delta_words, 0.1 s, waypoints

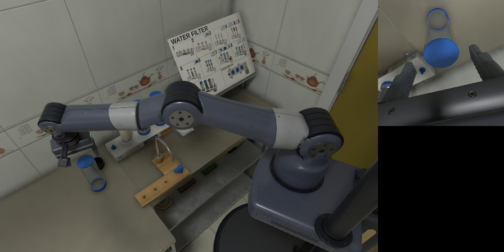R -383 644 503, -9 98 18, -91 0 -42, 82. Base. Camera 1614, -2 71 71, 100 3 0

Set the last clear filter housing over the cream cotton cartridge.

R left 1 down 17 away 3 cw 1 B500500500
